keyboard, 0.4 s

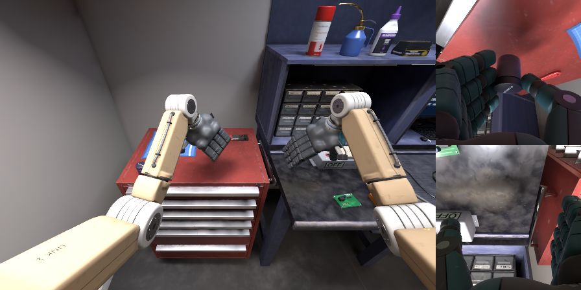R 387 472 538, 0 97 25, -100 0 0, 156, tips 0 -96 181, 43 93 184, 14 93 184, -14 93 184, -43 93 184. L -19 454 582, 34 87 36, -73 0 68, 38, tips 0 34 180, 43 -29 184, 14 -29 184, -14 -29 184, -43 -29 184. Camera 594, 0 61 79, 100 0 0

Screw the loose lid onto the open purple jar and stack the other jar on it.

L> a95 r3 s7 q13 x15
